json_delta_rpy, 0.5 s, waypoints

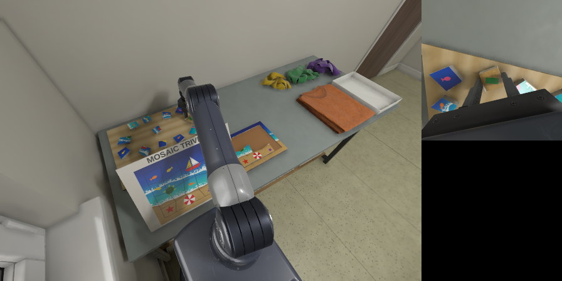R 708 -137 833, 0 0 -100, -86 -52 0, 45. Base. Head -29 53. Camera 8 117 1590, 53 -29 -80, -48 -88 0

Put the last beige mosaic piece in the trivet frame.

{"arm": {"position": {"x": -0.4, "y": -1.2, "z": 13.2}, "grip": 0.35}, "base": {"forward": 0.2, "left": 0.2, "turn_left": 0.0}}
